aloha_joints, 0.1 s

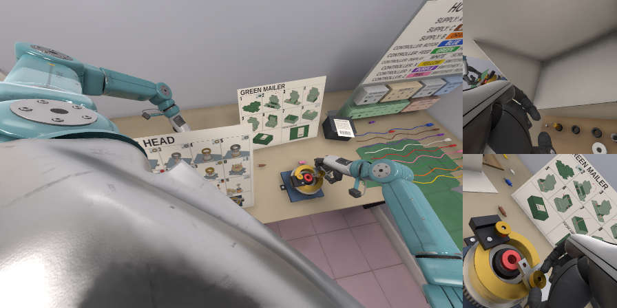R joints 45 19 -52 68 64 -56 -38, 519 -79 99, 0 -1 -100, 42 91 -1, 14, tips 17 27 106, 17 68 107, 6 44 71. L joints 53 81 -91 81 135 -60 -120, 282 460 106, 0 0 -100, 4 100 0, 11, tips 17 -28 107, 18 -66 107, 6 -44 74. Torso joints 432. Base. Head 39 58. Camera 86 43 674, 41 33 -85, 63 -78 0
[0.920, 1.422, -1.596, 1.417, 2.354, -1.040, -2.092, 0.12, 0.017, -0.028, 0.107, 0.018, -0.066, 0.107, 0.006, -0.044, 0.074, 0.792, 0.336, -0.905, 1.187, 1.116, -0.983, -0.655, 0.15, 0.017, 0.027, 0.106, 0.017, 0.068, 0.107, 0.006, 0.044, 0.071, 0.432, 0.000, 0.000, 0.000, 0.681, 1.017]

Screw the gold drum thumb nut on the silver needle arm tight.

[0.919, 1.423, -1.596, 1.418, 2.355, -1.040, -2.092, 0.12, 0.017, -0.028, 0.107, 0.018, -0.066, 0.108, 0.006, -0.044, 0.074, 0.868, 0.278, -0.910, 1.005, 1.308, -1.088, -1.028, 0.09, 0.018, 0.032, 0.106, 0.017, 0.068, 0.107, 0.006, 0.044, 0.075, 0.432, 0.000, 0.000, 0.000, 0.680, 1.017]
